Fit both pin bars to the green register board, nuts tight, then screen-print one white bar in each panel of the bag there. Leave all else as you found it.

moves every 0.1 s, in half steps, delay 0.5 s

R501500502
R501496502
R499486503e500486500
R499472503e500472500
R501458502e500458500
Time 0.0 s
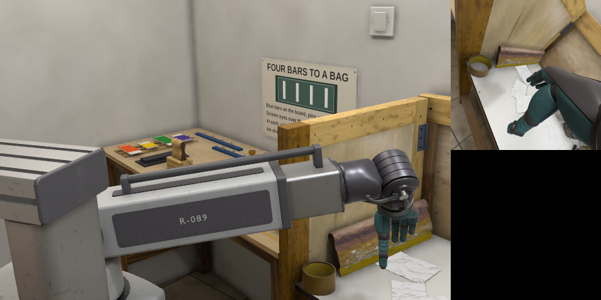C517 R578627486500600500538500592093t515490622i521603619m504605623r487605619l472601598e546579456

R501448502e500450500
R501452502e500454500
R499462503e500462500
R499460503e500460500
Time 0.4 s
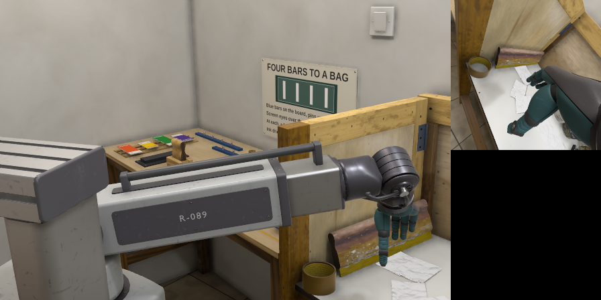C517 R578624486500600500538499592093t515490622i521603619m504605623r487605619l472601598e546578456

R501458502e500458500
R501462502e500462500
R501464502e500464500
R499462503e500462500
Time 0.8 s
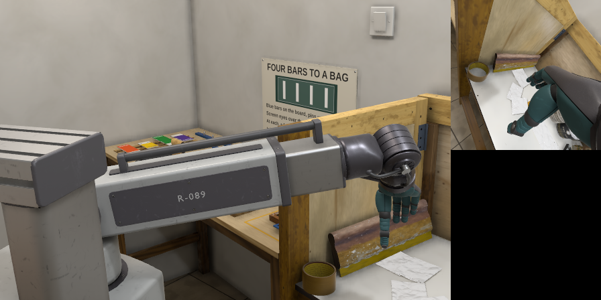C517 R578615486500600500538500592093t515490622i521603619m504605623r487605619l472601598e546568456

R499460503e500460500
R501456502e500456500
R501462502e500460500
R501472502e500470500
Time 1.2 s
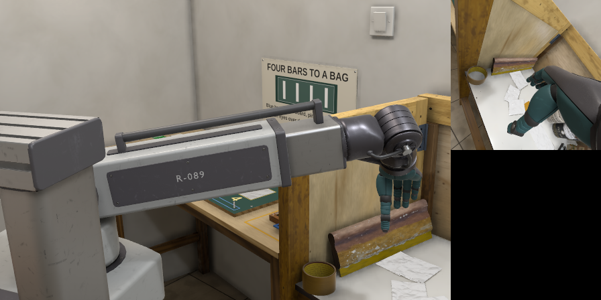C517 R578606486500600500538499592093t515490622i521603619m504605623r487605619l472601598e546560456

R499486503
hold
hold
hold
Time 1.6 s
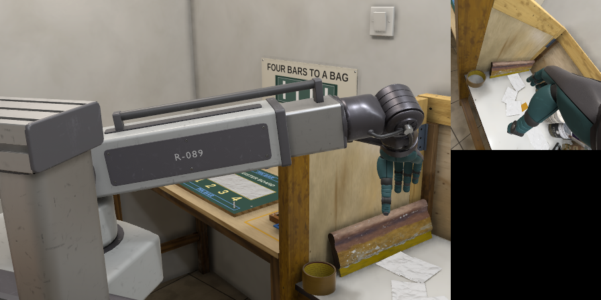C517 R578597486500600500538499592093t515490622i521603619m504605623r487605619l472601598e546551456

hold
E499505
E497521
R501500502 E494540
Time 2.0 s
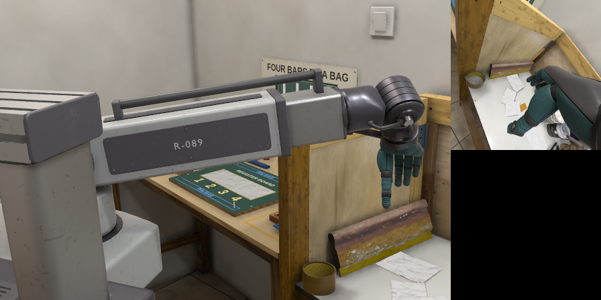C517 R578595486500600500538499592093t515490622i521603619m504605623r487605619l472601598e546547456

E493548
E495537
hold
hold
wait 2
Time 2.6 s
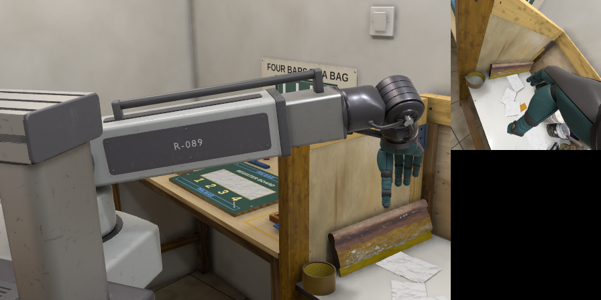C517 R578595486500600500538499592093t515490622i521603619m504605623r487605619l472601598e546547456

hold
hold
hold
Rr500499500
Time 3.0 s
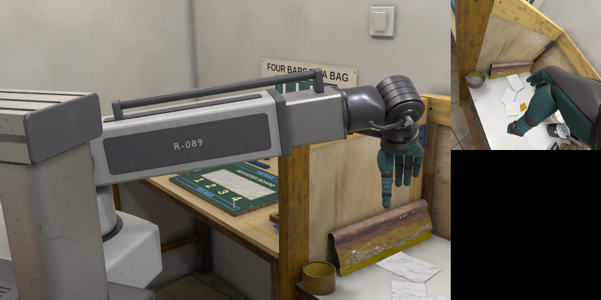C517 R578595486500600500538499592093t515490622i521603619m504605623r487605619l472601598e546547456

Ri501500500m501500500r500482503l500494503
Ri502500500m502500500r501452496l501474507
Rr502437475l507445495
Rr503447462l509441475
Ri501500500r503471463l508458467
Rr501491482l504484477
Rr501498494l503496489
R499494503r500499497
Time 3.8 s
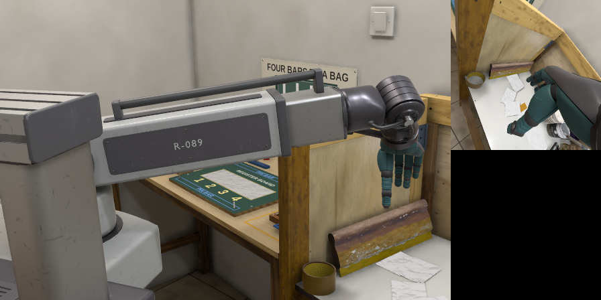C517 R578595486500600500538499592093t515490622i522603619m505605623r488586622l472593602e546547456

R499462503
R501426502l501499498
R501410502r500500498
R499408503l500500499
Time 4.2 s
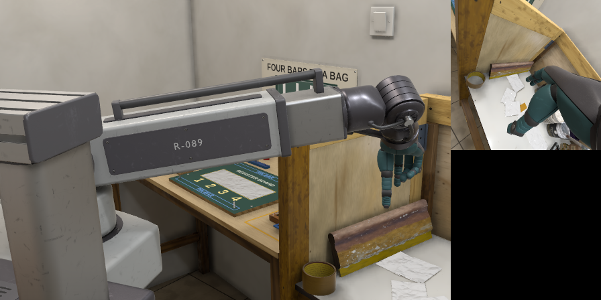C517 R578595486500600500538499592093t515490622i524603619m506605623r491532583l480534576e546547456

R500408504r500500498
R502408504
R501408502
R501408502
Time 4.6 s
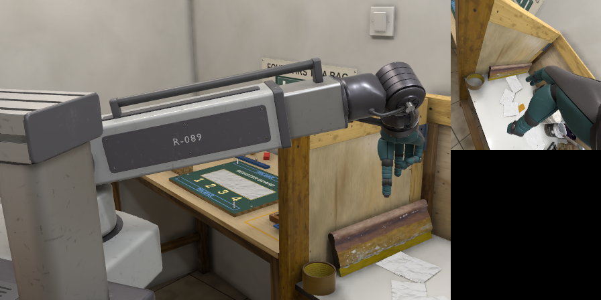C517 R578587486501600500538499592093t515490622i524603619m506605623r491531580l482533572e546541456

R500410504
R500416504
R501446502
R501482502
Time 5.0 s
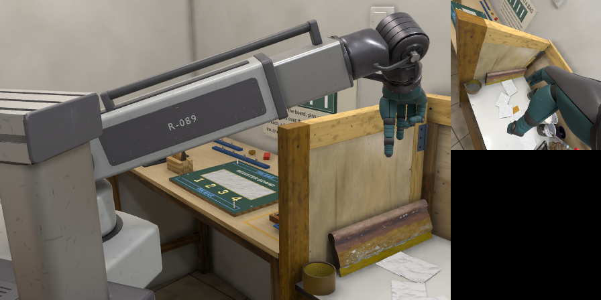C517 R578567486501600500538499592093t515490622i524603619m506605623r491532579l482532570e547525456

hold
hold
hold
hold
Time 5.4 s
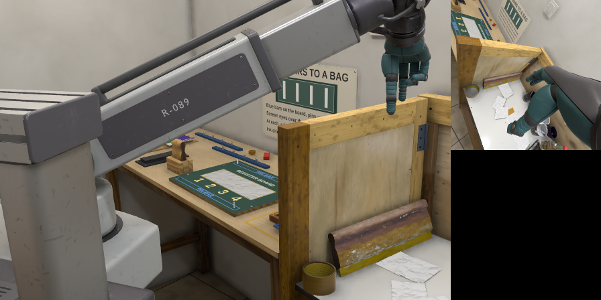C517 R578546486501600500538500592093t515490622i524603619m506605623r491532579l482532570e548506457

R500500504
R501500506
hold
hold
hold
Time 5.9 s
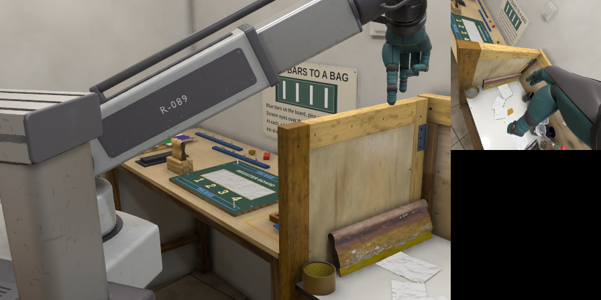C517 R578546486500600500538499592093t515490622i524603619m506605623r491532579l482532570e548506457

B500501500
B502504498
B504509496
B506514495
B509519493
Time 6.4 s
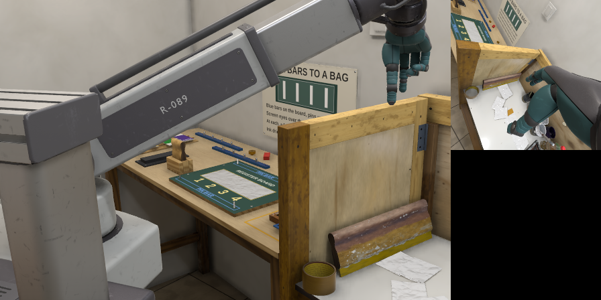C517 R578546486500600500538499592093t515490622i524603619m506605623r491532579l482532570e548506457

B511524491
B513528489
B514532488
B517537486
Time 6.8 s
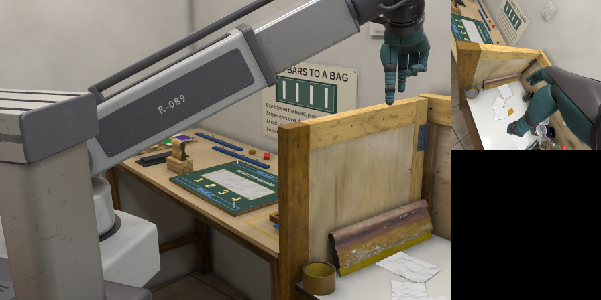C517 R576546488500600500539499592093t515490622i524603619m506605623r491532579l482532570e546506459

B518541484
B520544482
B522548481
B524552480
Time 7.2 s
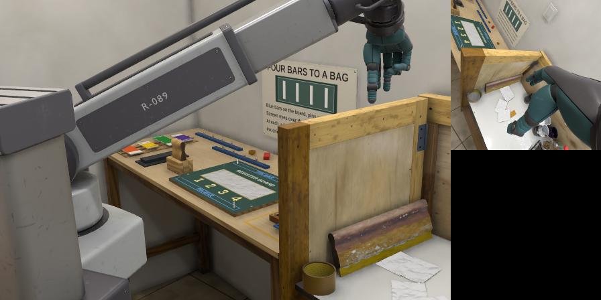C517 R569546493500600500542499591093t515490622i524603619m506605623r491532579l482532570e538506464

B525555479
B527557478
B528560477
B529562476
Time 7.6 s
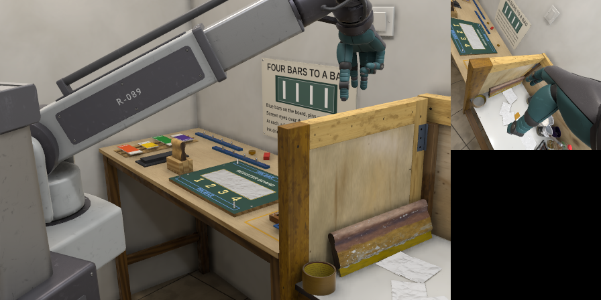C517 R560546499500600500546499589093t515490622i524603619m506605623r491532579l482532570e529506471

B530564475
B531565474
B531567474
B532569473
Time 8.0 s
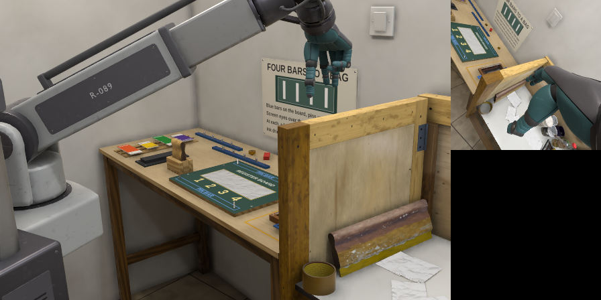C517 R546546511500600500552499586093t515490622i524603619m506605623r491532579l482532570e515506484

B532569473
B532569473
R501500502 B532569473
B533569473
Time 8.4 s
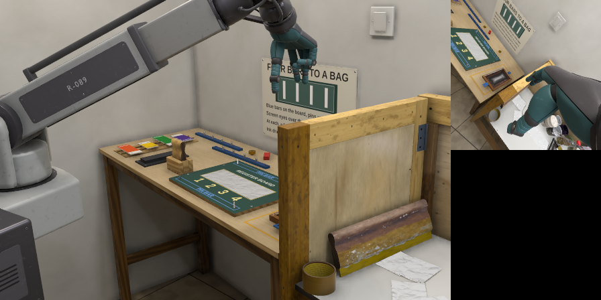C517 R530546526500600500559499581093t515490622i524603619m506605623r491532579l482532570e494506505

B532567474
B531567474
B530565475
B530563475
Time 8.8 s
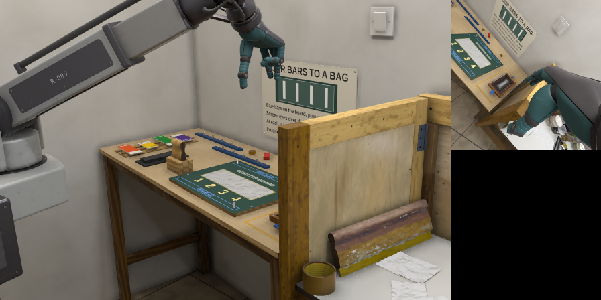C517 R515546543501600500565499576093t515490622i524603619m506605623r491532579l482532570e478506524

B528561476
B527559477
B526557478
B525553480
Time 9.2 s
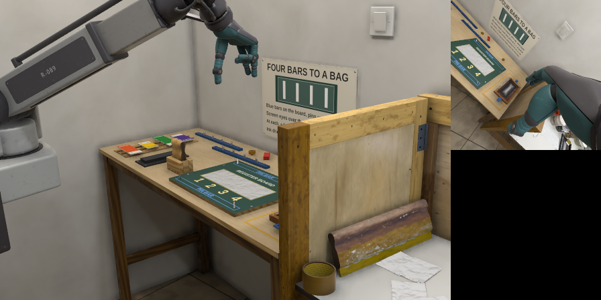C517 R504546558501600500570499571093t515490622i524603619m506605623r491532579l482532570e467506539

B523550481
B521546482
B519542483
B518538485
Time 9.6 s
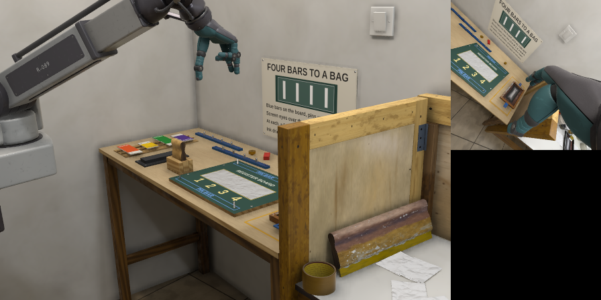C517 R494546573501600500575499566093t515490622i524603619m506605623r491532579l482532570e455506558

B516535486
B514530488
B511526490
B509521492
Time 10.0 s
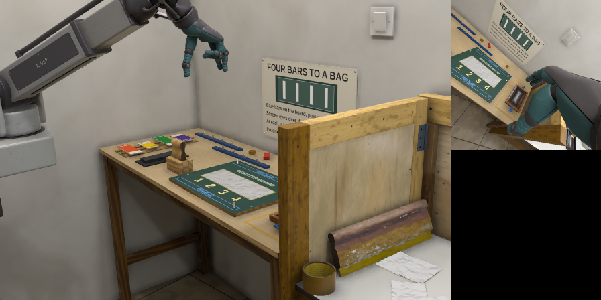C517 R486546587501600500578499562093t515490622i524603619m506605623r491532579l482532570e447506574

B507516494
B505511496
B503507498
hold
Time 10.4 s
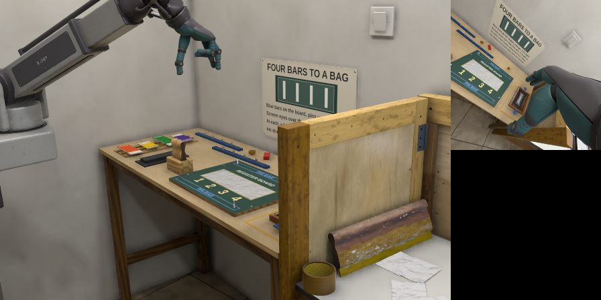C517 R481546597501600500581499559093t515490622i524603619m506605623r491532579l482532570e440506587

hold
hold
hold
hold
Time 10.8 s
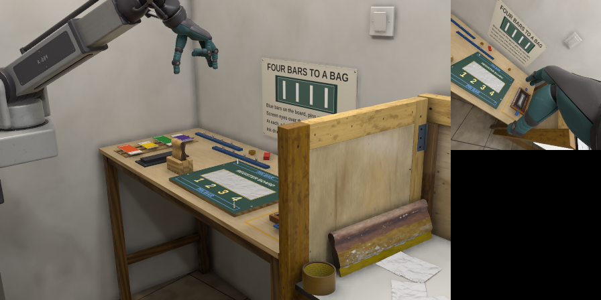C517 R480546600501600500582499557093t515490622i524603619m506605623r491532579l482532570e439506591

R504522550t500503500i500498501m500497500
R504544598t500506500i500495502m500494500
R505556619t500509500i500492502m500491500
R504554616t500511500i500490503m500489500
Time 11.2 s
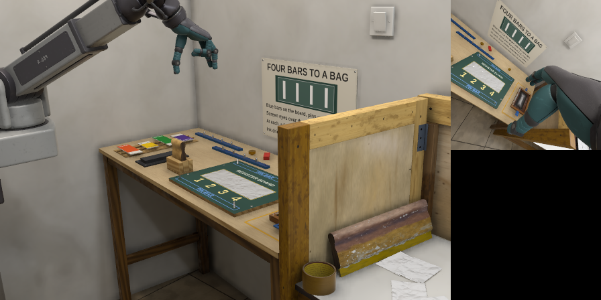C517 R480546600501600500582499557093t515490622i524603619m506605623r491532579l482532570e439506591

R503552614t500511500i500491502m500489500
R504554616t500511500i500493502m500489500
R505554615500500500500t500510500i500492501m501489500
R505552615t500508500i500491500m501489500
